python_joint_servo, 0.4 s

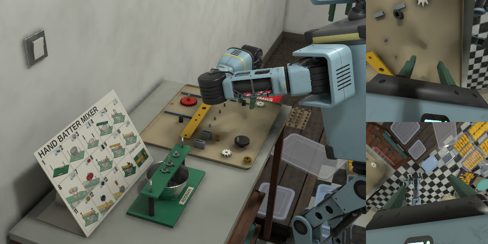R joints 11 126 26 117 126 -83 37, 383 -347 345, 0 0 -100, 0 -100 0, 110. L joints 95 42 -84 118 -104 92 -16, 412 167 86, -1 2 -100, -100 2 1, 55. Torso joints 441. Base. Camera -730 1453 1067, 65 -54 -53, -64 -77 1
right.servo_j([0.188, 2.206, 0.451, 2.043, 2.204, -1.446, 0.645])
right.gripper.move(0.110)
left.servo_j([1.651, 0.734, -1.462, 2.063, -1.821, 1.612, -0.278])
left.gripper.move(0.055)
torso.move(0.441)
base.move(0.000, 0.000, 0.000)

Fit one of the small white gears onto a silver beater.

right.servo_j([0.189, 2.205, 0.451, 2.043, 2.205, -1.446, 0.645])
left.servo_j([1.638, 0.402, -1.498, 1.789, -1.881, 1.594, -0.324])
